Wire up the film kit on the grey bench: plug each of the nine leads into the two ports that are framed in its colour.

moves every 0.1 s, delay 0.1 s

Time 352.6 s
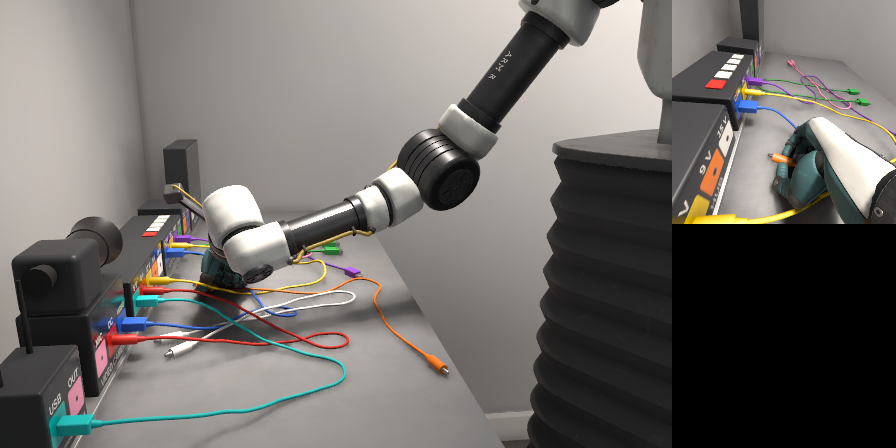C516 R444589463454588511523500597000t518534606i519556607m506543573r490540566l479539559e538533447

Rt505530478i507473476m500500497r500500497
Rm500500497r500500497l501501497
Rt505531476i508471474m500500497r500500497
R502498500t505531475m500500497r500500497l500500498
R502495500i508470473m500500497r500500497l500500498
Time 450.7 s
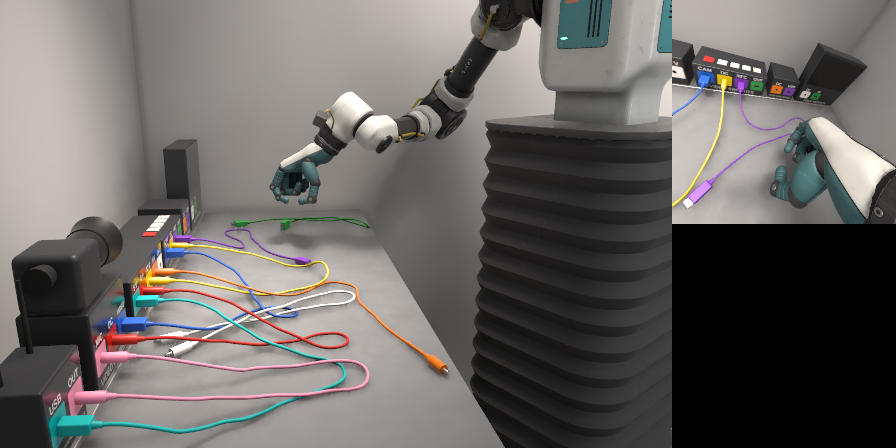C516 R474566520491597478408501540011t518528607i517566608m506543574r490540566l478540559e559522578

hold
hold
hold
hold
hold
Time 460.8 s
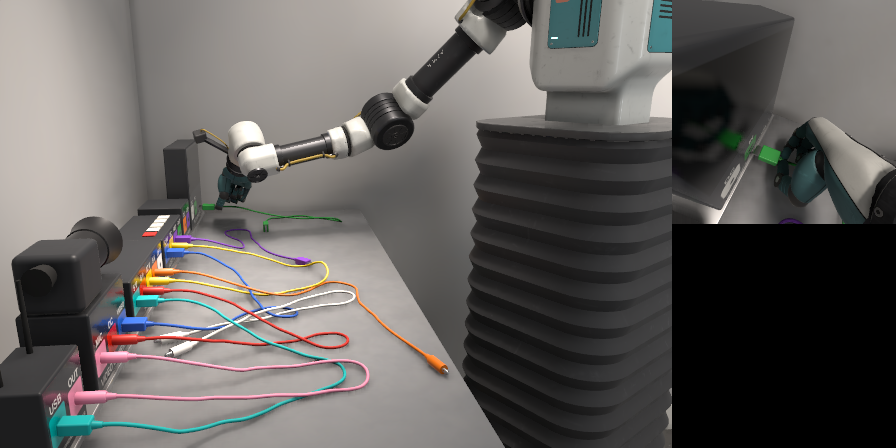C516 R427579567464593496491501600000t517537607i519552608m507545562r490543555l478542551e528524547

hold
hold
hold
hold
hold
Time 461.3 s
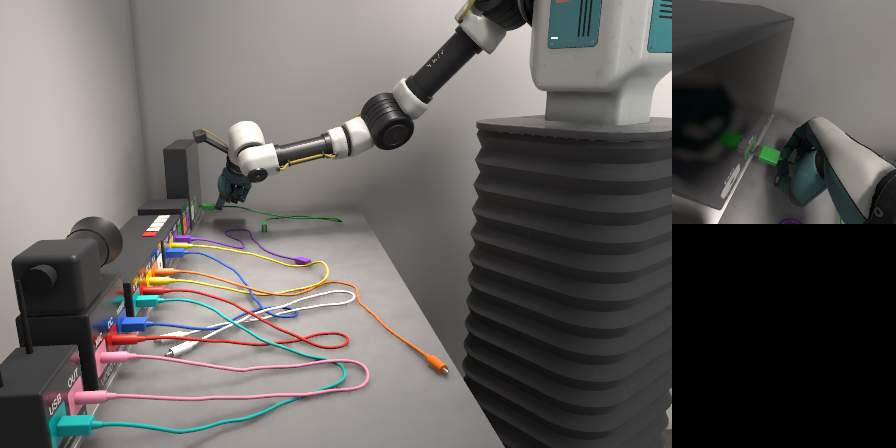C516 R427579567464593496491501600000t517537607i519552608m507545562r490543555l478542551e528524547

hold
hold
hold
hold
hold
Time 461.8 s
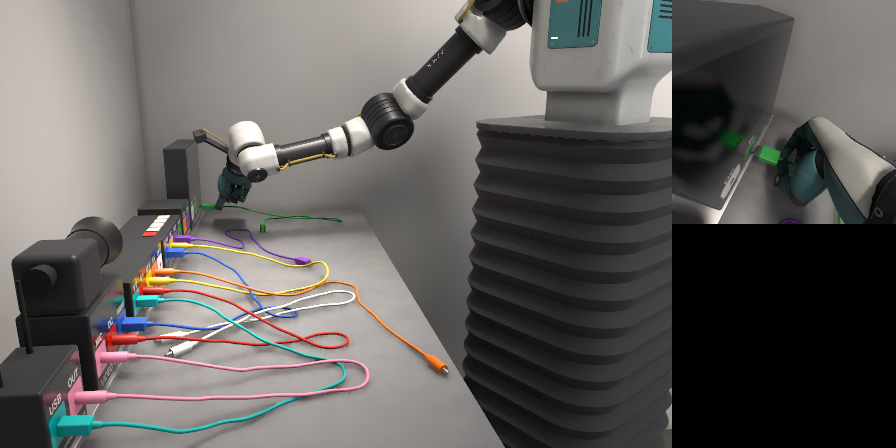C516 R427579567464593496491501600000t517537607i519552608m507545562r490543555l478542551e528524547

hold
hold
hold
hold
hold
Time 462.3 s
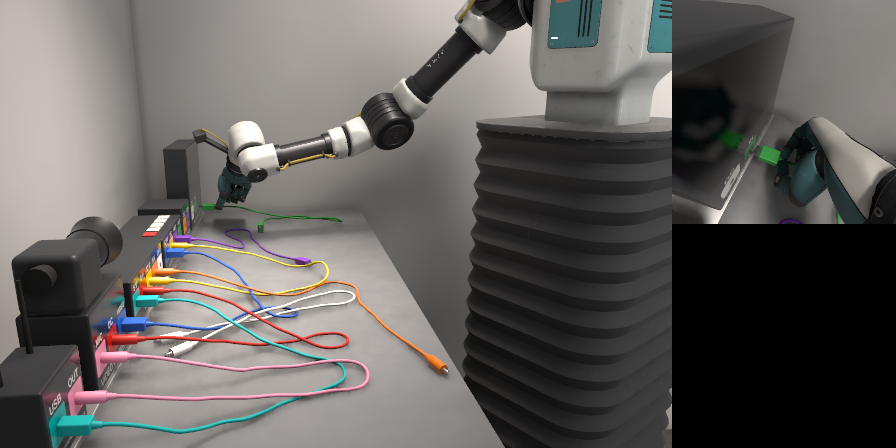C516 R427579567464593496491501600000t517537607i519552608m507545562r490543555l478542551e528524547

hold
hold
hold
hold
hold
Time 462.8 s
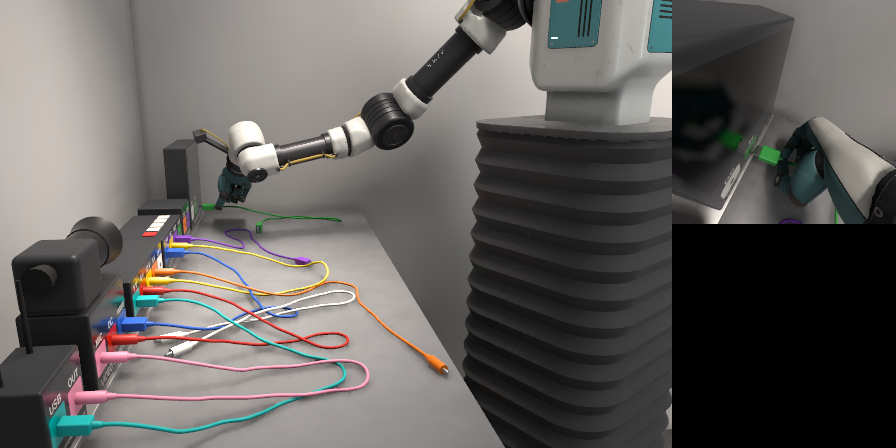C516 R427579567464593496491501600000t517537607i519552608m507545562r490543555l478542551e528524547

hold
R500499500499500499500
R499500501498501498500
R498499500
R497498499
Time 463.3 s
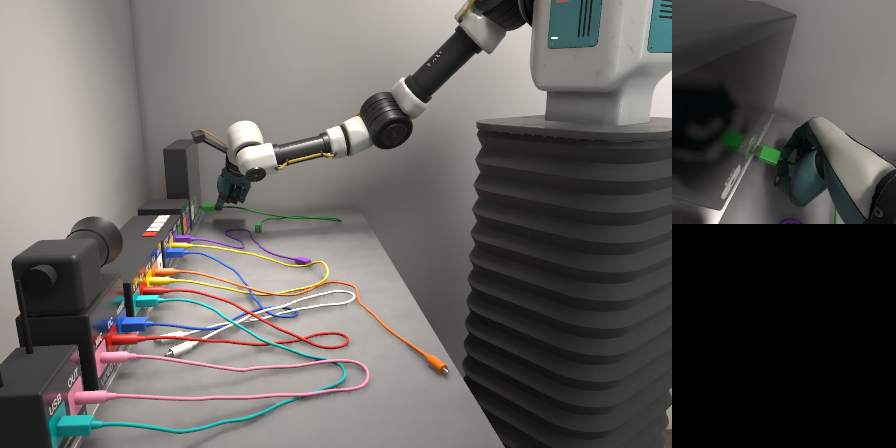C516 R427579567466594494492503600000t517537607i519552608m507545562r490543555l478542551e526523545

R498498499
R498497499
R498498499
R498498499
R498497499t501508496i502492495
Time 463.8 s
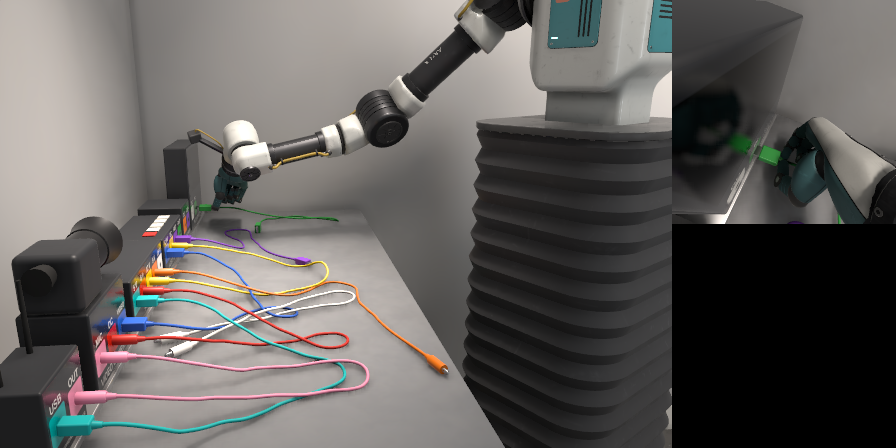C516 R425580567466594495492503600000t517537607i519552608m507545562r490543555l478542551e524522543

R499497499t501509495i502491494
Rt502511494i503489493
Rt502512493i503488492
Rt502513492i503487491
Rt502515491i503486490
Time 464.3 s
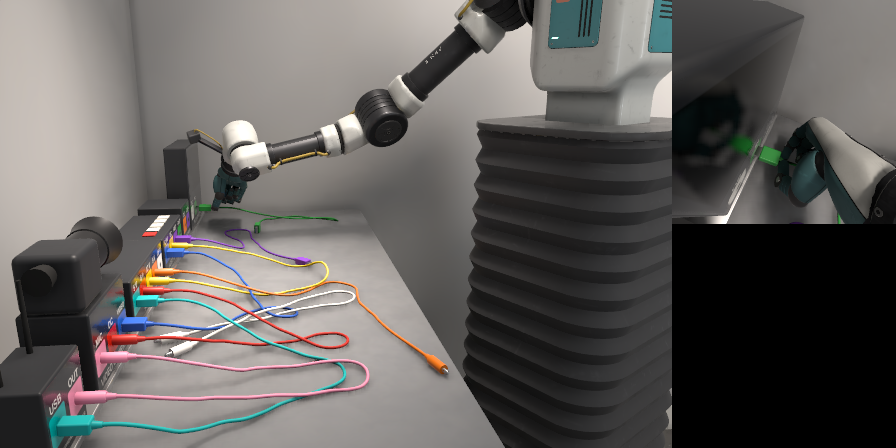C516 R425580567466594495492503600000t517537607i519552608m507545562r490543555l478542551e524522543

Rt503518489i504483488m500500501r500500501l500499501
R499497498t505527479i506476478r500499501
R498496497t506531473i508472471
R497496497t507532473
R497495497r500501499
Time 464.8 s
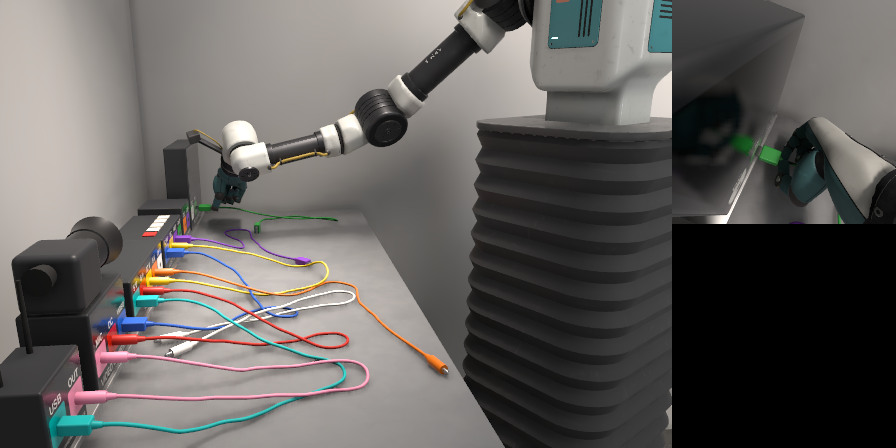C516 R425580567466594495492503600000t516539606i519552608m507545563r490542557l478541552e524521542

R497495497t507531472i508471470l501500499
hold
hold
hold
R497494498
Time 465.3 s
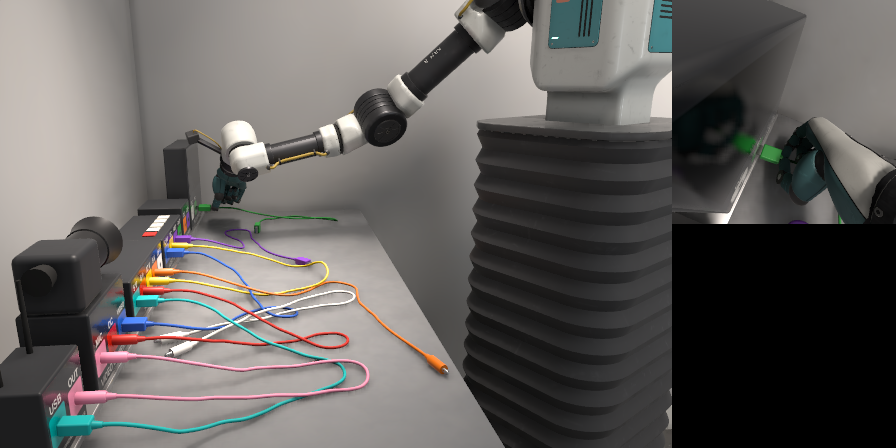C516 R425580566466594495492503600000t516541606i519554608m507545563r490543556l478541551e523521542

R497493497
R496493497
R495493497
R494493496
R492493496
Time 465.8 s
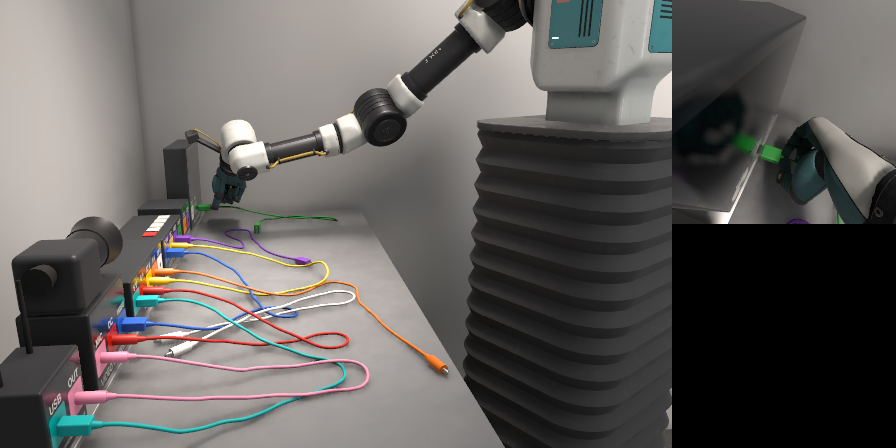C516 R425579566467594495493503600000t516541606i519555608m507545563r490543556l478541551e523521541

R490493496
R490493495
R490493494
R489493494
Rt508526475m500500499
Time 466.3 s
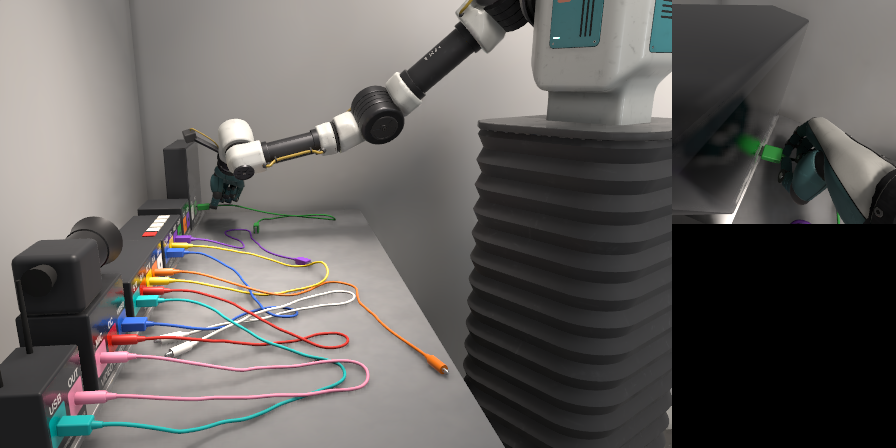C516 R423579566467594495493503600000t515543605i519556607m507545563r490543556l478541551e521520539

hold
hold
hold
hold
R497495498500499501500t508524478i508469476m500500501r500499501l500500501
R501498499500500500500t505513490i504481488m500499505r500497503
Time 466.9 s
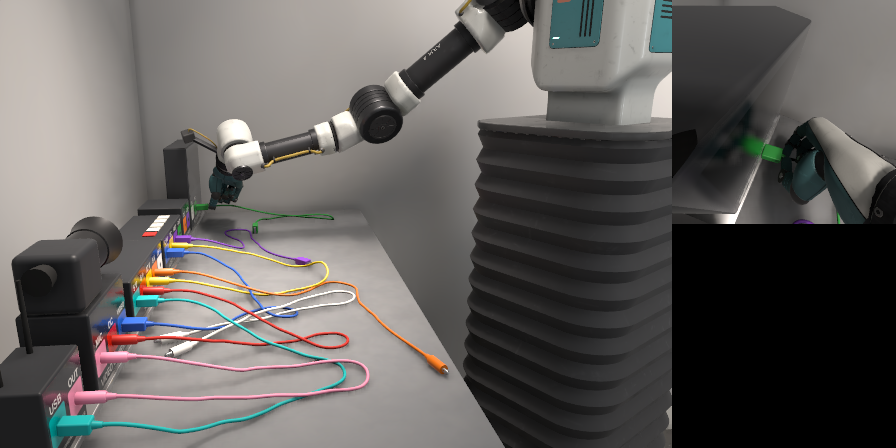C516 R423579566467594495493503600000t515543605i519556607m507545562r490543556l478541551e521520538

R502498500t503496499i500499498m500499506r500497508l501499504
Rt502489502i499507500m500498508r500499505l501498505
R501494499t503489502i499509500m500500503r500500504
R503492499m500498504r500500502
R506487499t502494501i500502501m500500502l500500502
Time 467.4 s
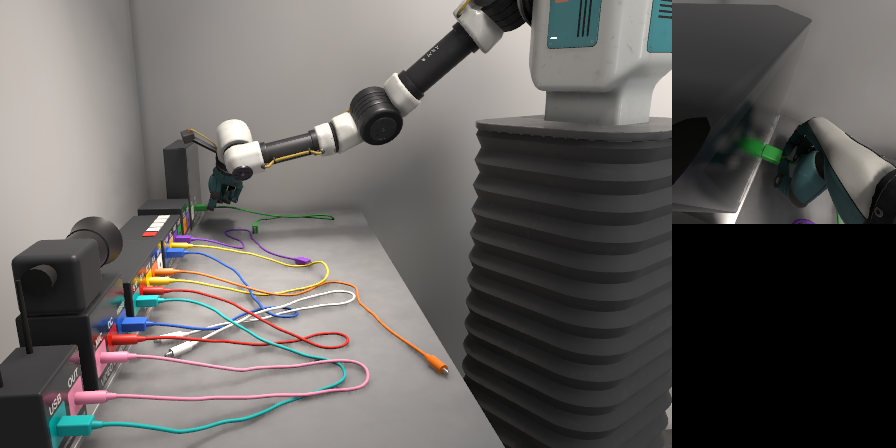C516 R423578565467594495493503600005t517533607i518562607m507543570r490541563l479539556e522520540

R510484498t500499499i500499500m499500504r500500502
R516484491501498501500t499502499r500500502l500500502
R522488483501497502500r500500502l500500502
R526496477501498503500i500499500m500501501
R528504474501498503500t500501500
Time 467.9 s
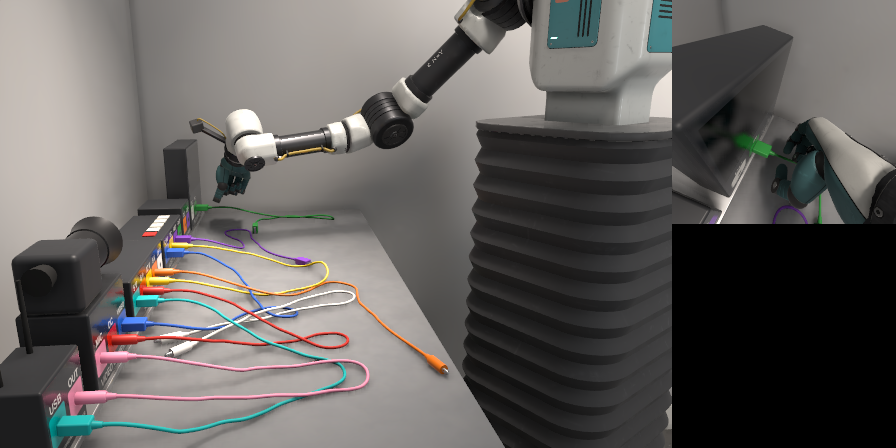C516 R430572561465593495491501600006t517531606i518563608m506543574r490540566l479539559e532525550

R526512476
R523516480
R521519484
R518519488
R516516494
